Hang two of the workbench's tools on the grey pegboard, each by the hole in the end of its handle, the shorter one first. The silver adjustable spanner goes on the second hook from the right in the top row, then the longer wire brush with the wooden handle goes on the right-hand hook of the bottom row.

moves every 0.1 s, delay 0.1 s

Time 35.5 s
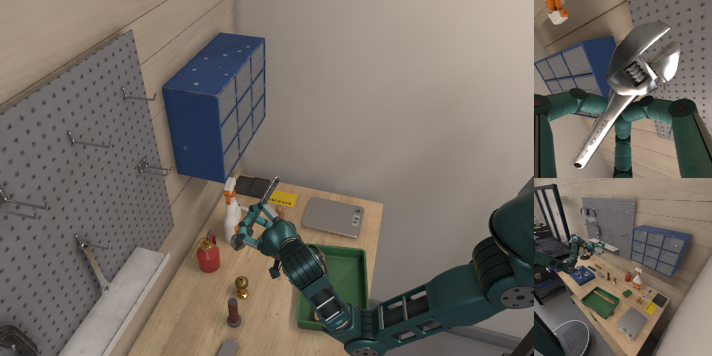C540 R485674422432507573444431454012t500471636i507504636m495503635e553714368

R480464485510486479500
R481464485510486479500
R482465485509485479500
R483465485509485479500
R484465485509486479500
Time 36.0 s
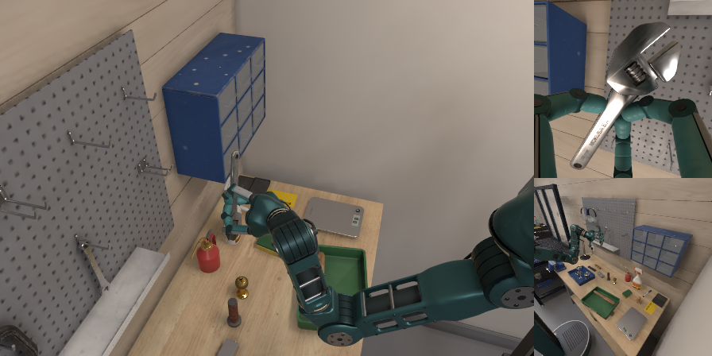C540 R474656414420525555440465428012t500471636i507504636m495503635e537698367

R485465484508486479500
R485465484508485479500
R486465484508485478500
R487466485507485478500
R489466485506484479500
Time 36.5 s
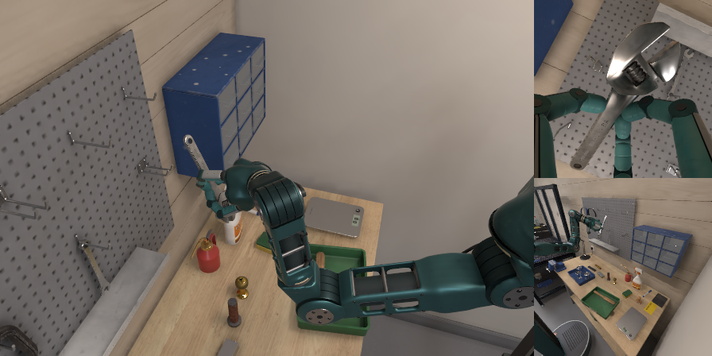C540 R466638405423550539454499411012t500471636i507504636m495503635e524674366

R490466485505484479500
R491467486504485480500
R493470486503485482500
R495475488501487485500
R497479490500489487500
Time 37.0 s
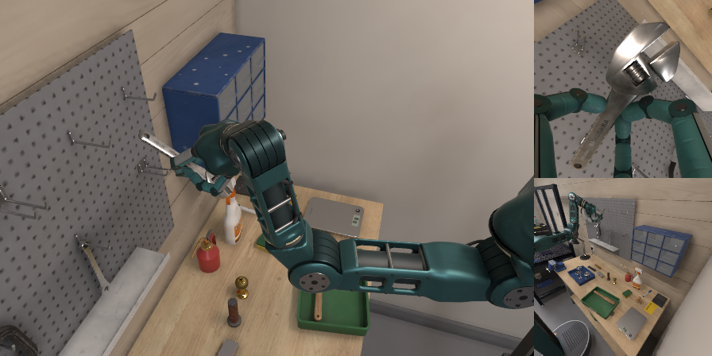C540 R461622397438574524485518403012t500471636i507504636m495503635e520646365

R499484493500491490500
R500489495500494493500
R501494497500497496500
hold
R501499500500499501500
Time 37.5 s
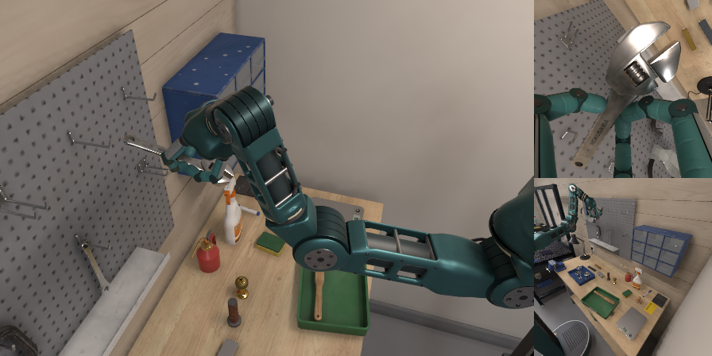C540 R461617394447583517499519402012t500471636i507504636m495503635e521631365

R500499500
hold
hold
R496498503
R490498506501501501500
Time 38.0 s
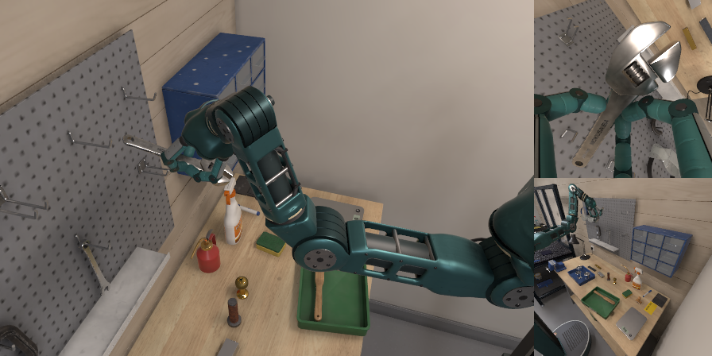C540 R460617394446583516499519402012t500471636i507504636m495503635e521631365

R487499508
R485500508501501502500
R486501508501501502500
R488502507501501502500
R491503506501501502500
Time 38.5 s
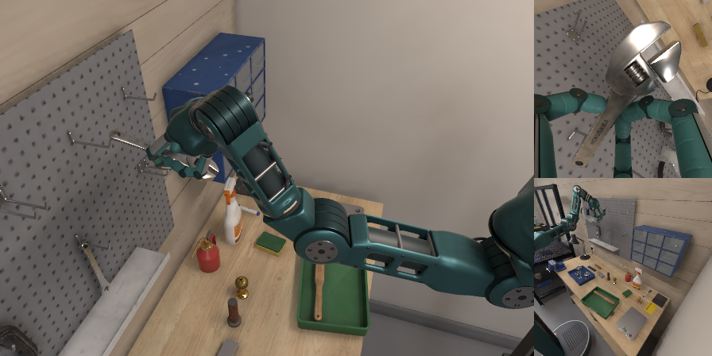C540 R453617398445581518497520402012t500471636i507504636m495503635e522628367

R494504504
R496504502
R497503501
R499503500
R500503500
